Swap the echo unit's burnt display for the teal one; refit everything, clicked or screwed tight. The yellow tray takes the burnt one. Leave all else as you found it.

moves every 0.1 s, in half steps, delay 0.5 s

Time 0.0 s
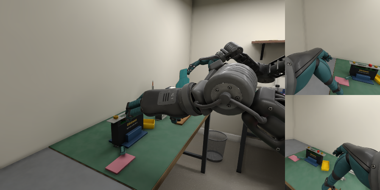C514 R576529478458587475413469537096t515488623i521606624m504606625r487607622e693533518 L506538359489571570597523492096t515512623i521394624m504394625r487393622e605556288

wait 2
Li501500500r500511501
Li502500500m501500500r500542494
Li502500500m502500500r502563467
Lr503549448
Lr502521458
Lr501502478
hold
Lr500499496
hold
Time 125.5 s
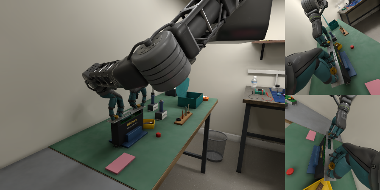C514 R494567474500600501422501437033t515523625i524571626m506571625r490540566e576509551 L469567434500600499468499405033t515478625i524429625m506429625r490460566e509502344

R500498498500402500500i500494500 L500500500500404500500i500504500m500505500
R500498498500414500500t500505500i500494500m500495500 L502502500500416500500t500495500i500504500m500505500
R500498498498434500500t500505500i500494500m500495500 L500500500500434500500t500495500i500504500m500505500
R500500500500460500500t500500499i500494500m500495500 L498500498498460500500i500504500m500505500
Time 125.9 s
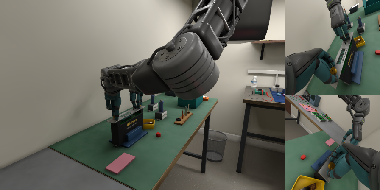C514 R494567474500600500473500404033t515523625i524571626m506571625r490540566e564500555 L469566434500600500533500406033t515477625i524429625m506430625r490460566e520504335

R500502498500482500500i500494500m500495500 L500502500498482500500t500501500i500504500m500501500
R498500498500512500500i500499499m500495500 L500502500498510500500i500504500m500500499
R498500500502540500500t499500500m500495500 L502502500500538500500t500495499i499500500m500503499
R498502502502570500500t500502500i499496499m500499499 L500502500500568500500t501486497i499503499m500507498r500499499
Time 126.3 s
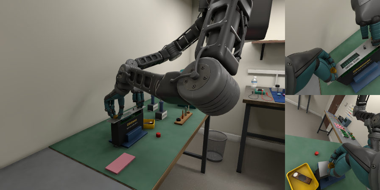C514 R494566474500600500537500407020t515529625i524563626m506565625r490540566e551497547 L469566434500600501582500443020t516471625i524435625m506436625r490460566e533516339

R500502502500590500500t501510498i498491498m500495497r500500499 L500502500500590500500t502480493i499508497m499510496r500500497
R500500504500598500500t502518495i498488497m500492496r500500497 L500500500500596500500t502478492i499511496m499511495r500500497
R500500502500596500500t502522493i498488496m500490495 L500500500500592498500t501478492r500500497
R500500502500590500500r500500497e566526517 L500500502502590498500m500511496r500500497
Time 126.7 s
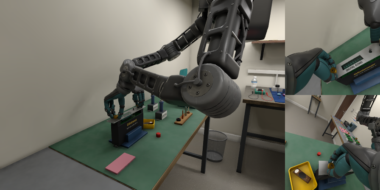C514 R494566474500600500541500409017t515527624i524560626m506560626r490540566e548497544 L469566434500600500585500447019t515471625i524439625m506437625r490460566e536519343

R500500502500584502500i497488495r500500497 L500500502502590498500t500479493r500500497e452486530
R502500502500586502500t504520493 L500500502500594498500i498509497r500500497
R502500502500590500500r500500497 L500500502500598498500
R500500502500598500500 L502500502500602498500r500499498
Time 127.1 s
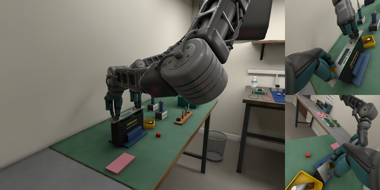C514 R493567474501600501479501402014t515529624i524558626m506559625r490540564e560499553 L469567434499600499538500407014t516468624i524439625m506438625r490460563e524507335

R500500500500604502500t504519494r500501497 L502500502500602500500
R502498500500606502500 L502500504500602500500
R502498500500606500500 L502500504500602498500r500499499
R502498500502606500500m499490496r500501499 L502500504498602498500
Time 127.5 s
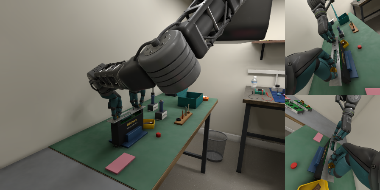C514 R493567474501600500425500433014t514530624i524558626m507560625r490540560e572505554 L469567434500600500472499404014t516468624i524439625m506439625r490460559e513503340

R502498500502606500500 L502500502498602500500
R502498500502590500500e484528403 L502498502498588500500t500478492r499499499
R502498498502570500500t504518494i497489496m499492496r500501499e473512434 L502498502498566500500t499480493i498508497m500509496
R502498498502544500500t502508498i499495498m500496498 L502500504498542500500t500491497i499504499m500504498r500499500
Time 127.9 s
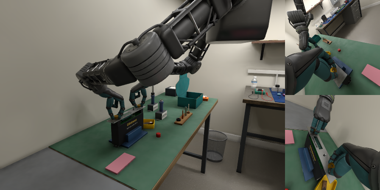C514 R493567474500600499400500501014t514529624i524558626m507559625r490541557e582519541 L468567434499600501415500448014t516468625i524439625m506439625r490459557e502502355

R502498498500522500500t499500500i500501500m500501500r500499500 L504500502498522500500t500501500i500499500m500499500r501501501
R502498498500492500500t500497500i500502500m500502500r500499501 L504500502498492500500t500503500i500498500m500498500
R500498498500462498500t500495500i500504500m500504500 L502500502498464500500t499504500i500496500m500496500
R500500500500432500500t500491500i500512499m500510499r500499504e510482577 L502500502500436500500t499508500i500490500m500491500r500501503e513510461
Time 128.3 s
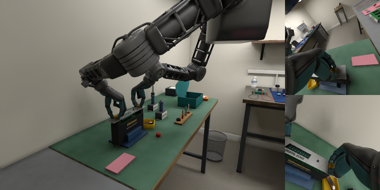C514 R493567474500600499423500564014t515529624i524558626m506559625r490542556e583528519 L468567434500600501401500512014t516468625i524439625m506439625r490457556e495498370

R500500500500410500500t500496500m500510499r500499505 L500500500500414500500t499507499i500493500r500501505
R500502500500398500500i499506500m500506500r500499506 L500500498500402500500t499503499r500501506
R500500500500396500500r500500505e494446609 L500502498500400500500m500499500r500501505
R500500500498394500500r500500504 L500500498500398500500t500499500r500500504
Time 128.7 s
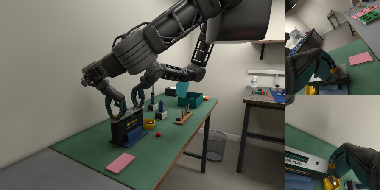C514 R493567474499600500428500570019t514527624i524561626m506562626r490542556e581529514 L469566434500600500402500518019t516472625i524437625m506437625r490458557e494497373

R500500502498394500500m500499500 L500500500502398500500
R500500500498398500500 L500500500502400502500e550502420
R500500500498402500500r500500501 L500500498500400502500
R498500502498408500500 L498500498500402500500
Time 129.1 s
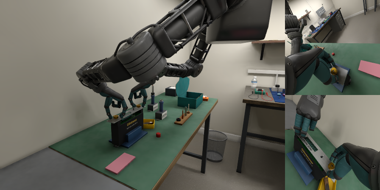C514 R494567474500600500401500512034t514522624i524572625m506572625r490540562e583523533 L469566434500600500410500457034t515478624i524430625m506429625r490460563e499501362

R498500502498416500500 L500500500502406500500
R500498500498418500500 L502500502502412502500e558526473
R500500500500414498500 L502500500500414500500
R500500502500408498500t501504500i500495500m500495500 L502502502500410500500t500496500i500504500m500505500e569552509
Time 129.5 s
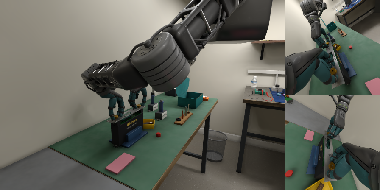C514 R494567474500600501419501441033t514522624i523571626m506571625r490540565e576510551 L469567434500600500463500407033t515477624i524430625m506429625r490459566e509503345

R498500498500402500500 L498500500500404500500
R500500498498408500500t500504500i500494500m500495500 L502500500500408500500t500496500i500504500m500505500
R500498498500424500500t500503500i500494500m500495500 L500500500500424502500t500497500i500504500m500505500
R500498500500450500500t500503500i500494500m500495500 L500500500498450502500t500497500i500504500m500505500
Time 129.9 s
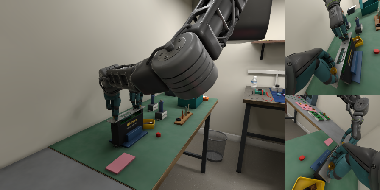C514 R494567474500600500469500405033t514522624i523571626m506571625r490540566e565499556 L469566434500600500529500404033t515477624i524430625m506429625r490459566e519504335

R500500500500476500500t500503500i500494500m500495500 L500502500498478500500t500497500i500504500m500505500
Rt500499500i500494500m500495500 Lt500496500i500504500m500501499
Rt500502500i500497499m500499500 Lt500501500i500504500m500500499
Rt501511497i499494497m500496497r500500498 Lt500497499i500501500m500504499
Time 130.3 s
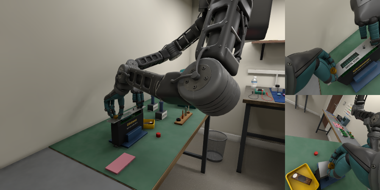C514 R493567474500600500534500406023t515527624i523565626m506565625r490540566e551497548 L469566434500600501581500442024t515473624i524434625m506435625r490459566e534516340

R500500502502514500500t502520494i498491496m499493496r500500497 L502502500500512500500t500489497i499504498m500508497r500500498
R500500502500536500500t502521493i498489496m499492496r500500497 L502502500500534500500t501485496i499506498m500509497r500500497
R500500500500562500500i498488496m500491496r500500497 L502502500500560498500
R500500500500584500500r500500497 L502500500500584498500t501486496i499506498m499509497r500500497
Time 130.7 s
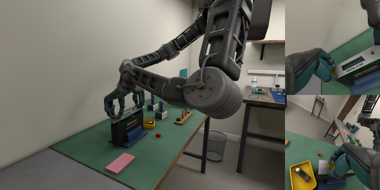C514 R493566474500600500550499413018t515527624i524561626m506560626r490540566e547496544 L469566434500600500589501455018t516471624i524438625m506438626r490459566e538521345

R500500500500596500500r500500497 L500500500500594500500t501484495i498507498m499510496r500500497
R500500500500598500500r500500497 L500500500500592500500t501482494i498507497m499511495
R500500500500592500500e566524519 L500500500500590498500t500481493i499508497m500511495r500500497
R500500500500584500500r500501497 L500500500502590498500m500510496e450480522
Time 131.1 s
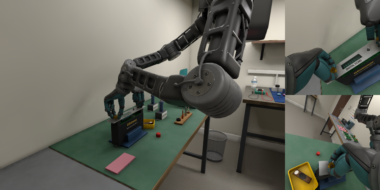C514 R494567474500600500533500406014t515530623i524560625m506560625r490540563e549497546 L469567434500600500581500441015t516469624i524439625m507438625r490459563e536519342

R500500500500582500500 L502500500502592498500i499509497r500499497
R500500500500584500500 L502500502500594498500
R500500500500592500500t504520493r500501499 L502500502500598498500
R500500500500598502500 L502500502500600500500r499499499
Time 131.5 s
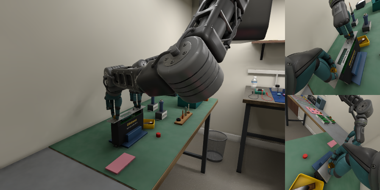C514 R493567474501600500467501406014t514530624i525559625m507560625r490540559e562498555 L469566434499600499527499404014t517469624i523439625m506440625r490459560e522506335

R500500500500604502500 L502500502500600500500
R500500500502606500500 L502500502500600500500
R500498500502606498500t505520493r500501500 L502500502500602500500
R500498500502606500500 L502500502500602500500
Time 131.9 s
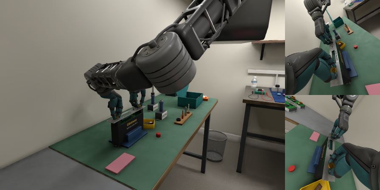C514 R494567474501600500419501442014t514530624i524559625m507560625r490542556e574506554 L469567434500600500461500408014t517469624i524440625m506439625r490458557e511503342

R502498500502598500500 L502500502498594500500
R502498498502578498500e476518422 L502500502498574500500t498480493r500499500
R500498498502554498500t503512497i498493498m499495498 L500500502498552500500t499488497i499505499m500505498
R500498498502528500500t500502500i500499500m500499500 L502500502500528500500t500498500i500501500m500501500r500501500
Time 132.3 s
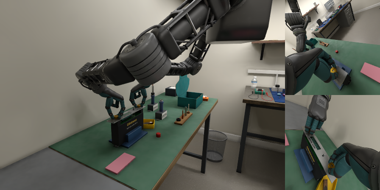C514 R493567474500600499400500503014t514530624i524559625m507560625r490542556e583521538 L469567434500600500414500449014t517469624i524440625m506440625r489458556e501502358

R500498498500504500500t500498500i500502500m500502500 L502500502500504502500t500502500i500499500m500499500r500501500
R500500498500474498500t500496500i500503500m500503500 L500500502500476502500t500503500i500496500m500496500
R500500500500444498500t500493499i500510499m500508499r500499501e507484564 L500502502500446500500t499507500i500492500m500490500r500500502
R500500500500418500500t500493500i500510499m500510499r500499505 L500502500500420500500t499507500i500491500m500491500r500501505
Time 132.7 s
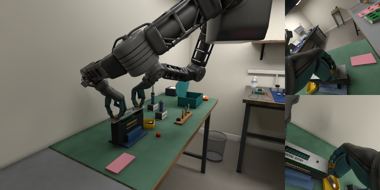C514 R493567474500600499428500569014t515530624i525559625m507560625r490543556e582529518 L469567434501600500401501517014t517470624i524440625m506440625r489457556e495498372

R500502500500402500500t500498500m500507500r500497506 L500502498500406500500t499503500i500494500r500501505e527514430
R500502500500396500500t500500501i499502500r500498507 L500500498500400500500t499500500r500501506
R500500500498394500500m500500501r500499505e488440605 L500500500500400500500t499499500r501501505
R502500500498394500500 L500500500500400500500
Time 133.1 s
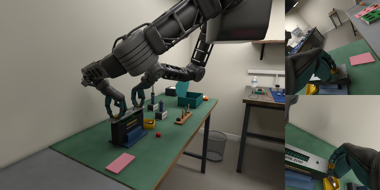C514 R493567474500600500428500569019t515527624i525562626m507562625r490543556e581529516 L469566434500600500402500518020t517473624i524438625m506438625r489458556e495498373

R502500500498396500500 L500500500500400500500r500500502
R500500498498400500500r500500501 L500500498500400502500
R498500502498406500500 L500500498502400502500
R498500502498414500500 L500500500502404502500
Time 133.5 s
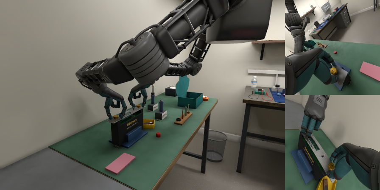C514 R493567474500600501400500501034t515522624i524571625m507572625r490540563e582521536 L469566434500600500415500447033t516478624i524429625m506429625r490459563e500501360

R500500500500418498500 L500500500500410500500
R500500500500416498500e437464495 L502500502500412500500
R500500500500412500500t500506500i500496500m500495500 L502500500500412500500t500495500i500504500m500505500
R500500500500404500500 L502500502502408502500
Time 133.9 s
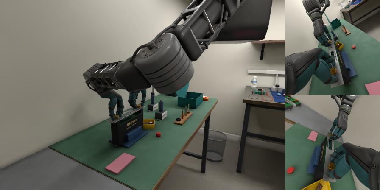C514 R494567474500600500426500433033t515522625i524571625m507571625r490540566e575507553 L469567434500600499473499404033t515477624i524429625m506429625r490459566e511504344

R500500498498402498500t500505500i500496500m500495500 L500500500500406502500t500496500i500504500m500505500
R500500498498418498500t500505500i500496500m500495500 L500500498500420500500t500496500i500504500m500505500
R500500500500442500500t500499500i500496500m500495500 L498500500500442500500i500504500m500505500
R500500500500466500500t500499500i500496501m500495500 L500502500498468500500t499496500i500504500m500505500
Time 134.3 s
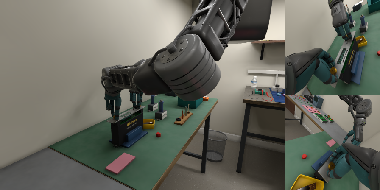C514 R493567474500600501478500403033t515523625i524571625m507571625r490540566e562497556 L469567434500600499538499408033t515477624i524430625m506430625r490459566e520505335

R500500500500490500500i500496501m500495500 L500502500498490500500t500501500i500504500m500500499
R500502500502520500500i500495500m500494500 L502502500500520500500t500501500i500504500
R500502500502550500500i500493499m500500499 L502502500500548500500
R500502502502578500500t500508498i499496498m499496498e552500548 L500500498500574500500t501491498i499503499m500506499r500500499
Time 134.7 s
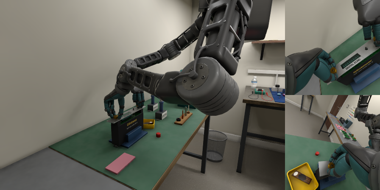C514 R494567474500600500535499406022t515528625i524566625m507565625r490540566e550496547 L469566434500600500581500441022t516472624i524434625m506436625r490459566e533516339

R498502504500596500500t501517496i499494498m499493497r500500497 L500500500500592500500t501483495i498506497m500510497r500500497
R498500502500596500500t503523493i498491496m499489495 L500500498500594500500t502478493i498509497m500512496
R500500502500592502500i498490496m499489495r500500497e566520527 L500500500500590498500i498509497r500500497
R500500500500586502500i498489496r500500497 L500500500500588498500r500500497
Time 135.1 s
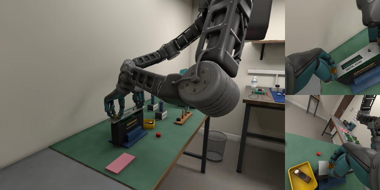C514 R494567474500600500538500408018t515527625i524560626m507560626r490540566e548496545 L469567434500600500583500444019t515472624i524439626m506436625r490459566e535518341

R500500500498582500500t502518494i498491497m500490496 L500500500502590498500t501480493
R500500500498584500500t502519494i498490497r500500497 L500500500502594498500r500499497
R500500500500588500500t503520493m500489495r500501497 L500500502500596500500
R500500500500596500500 L500500502500598500500
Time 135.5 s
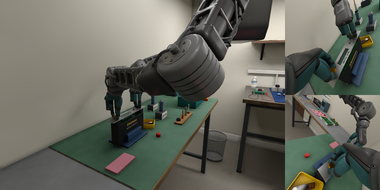C514 R494567474501600501474501403014t515530624i524559625m506560625r490540563e559496555 L469567434499600499534500406014t516468624i524439625m506438625r490459563e522505334

R500498502500602500500r500501498 L500500502500600500500t500480493r500499497
R500498502502606500500 L502500502500602500500
R500498500502606500500i497489496r500501498 L502500502500602500500e450482584
R500498500502606500500 L502500502498602500500
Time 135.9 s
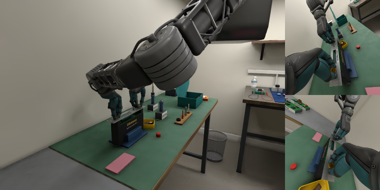C514 R494567474501600500423500436014t514530624i524559625m506560626r490540560e571503555 L469567434500600500469500405014t516468624i524440625m507439625r490459559e511501340

R500498500502604500500t502517495i498491497m500490496 L502500504498600500500t499483494i499507497m499508496r500499500
R502498500502590500500t501508498i500496498m500496498 L502498504498586500500t499493498i500503499m500503499
R502498500502570500500t500499500i501501500m500501500r500499501 L502498504498568500500t500501500i500499500m500499500r500501500e481482546
R502498498502542498500t500498500i500503500m500503500 L502500502498540500500t500502500i500497500m500497500r500501500
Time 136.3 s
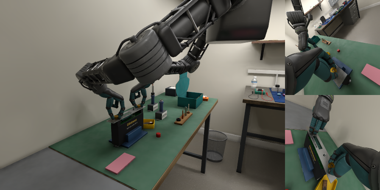C514 R494567474500600499400501504014t515530624i524559626m506559625r490542557e580517542 L469567434500600501413500450014t517469624i523440625m507439625r490458556e501500355

Rt500496500i500505500m500504500 L500500502500516500500t500503500i500495500m500495500
Rt500491500i500512500m500510499r500499504 Lt499507500i500491500m500491500r500501504
Rt500495500i499509500r500499505 Lt498507499r500501505
Rt500498500m500505500r500499506 Lt499503500r500501505
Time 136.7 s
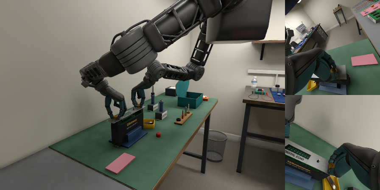C514 R493567474499600499426500567015t515529624i525559625m506560626r490542556e581528520 L469567434500600500401500514016t517470624i524440625m506439625r490457556e494496371

Rr500500505 Lt499500500r500501505
Rt500501500 Lr500501505
Rr500500502 L498500498
hold
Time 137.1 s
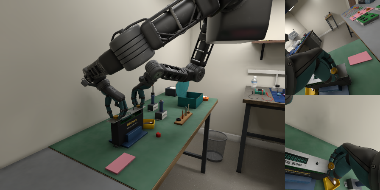C514 R494567474500600500434500576031t515523624i525569626m506568625r490541559e580529514 L469567434500600500403500526029t516476625i524432625m506432625r490459558e492495374

hold
hold
R500500500500478500500e502494532 L500500500500478500500
R498500500500450500500 L500500500500452500500
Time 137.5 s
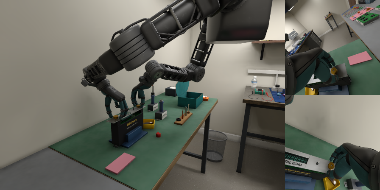C514 R494567474500600500434500575033t515522624i524571626m506571625r490540565e579529514 L469567434500600500403500526033t515478624i524429625m506429625r490460564e492495374

R498502504500424500500 L500502500500426500500
R500500500498406500500 L502502500500410500500
R502500500498398500500e505452610 L500500500500402500500
R500500500498396500500 L500500500500400500500
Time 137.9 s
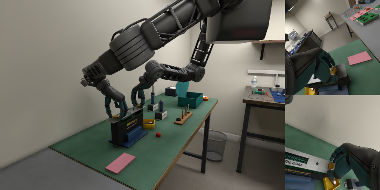C514 R494567474500600500434500575033t515523624i524571626m506571625r490540566e579529514 L468567434500600500403500526033t515477624i524429625m506429625r490460566e492495374

R500500500500396500500 L500500500500400500500e541506415
R500500498498396500500 L500500498502400500500
R500500500498400500500 L500500498502400502500
R500500502498406500500 L500500500500402502500
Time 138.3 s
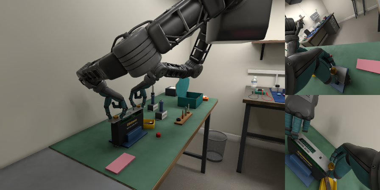C514 R494567474500600500403500525033t515523624i524571626m506571625r490540566e582524530 L469567434500600500405500469033t515477624i524429625m506429625r490460566e496498364

R500500500498412500500 L502500502500406500500
R498500500498416498500 L502500502502408500500e559524461
R498500500498414498500e436458499 L502500500502408500500e573544478
R500500500500412498500t500504500i500496500m500496500 L504502500500410500500t500496500i500502500m500503500
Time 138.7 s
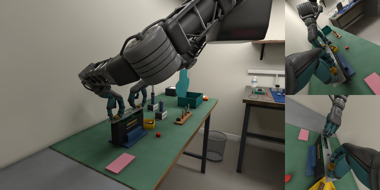C514 R494567474500600501412501452033t515523624i524571626m506571625r490540566e577512549 L468567433500600500451500413033t515477624i524429625m506429625r490460566e504500347

R500500500500406500500t500505500i500495500m500495500 L500500500500408502500t500495500i500504500m500505500e567552509
R500500498498402500500t500505500i500494500m500495500 L498500500500406502500t500495500
R502500500498414500500t500505500i500494500m500495500 L500502500500416500500t500496500i500504500m500505500
R500500500500434500500t500504500i500494500m500495500 L500500500500434500500t500496500i500504500m500505500
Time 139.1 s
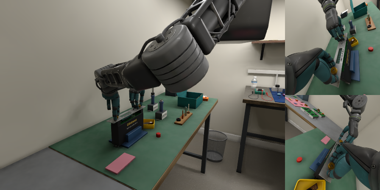C514 R494567474500600500458500409033t515523624i524571626m506571625r490540566e566499556 L468567434500600500518500402033t515477624i524429625m506429625r490460566e515501335

R500500498502458500500t500499500i500494500m500495500 L500500500498460500500t500496500i500504500m500505500
Ri500498500m500494500 L502500500498482500500t500501500i500504500m500505500
R498500500500512500500t500509498i500497499m500498499 L500502500498512500500i500504500m500500499
R498500502500540500500t500519495i499495498m500496497r500500497 L500502500500540500500t500497499i499500500m500501499
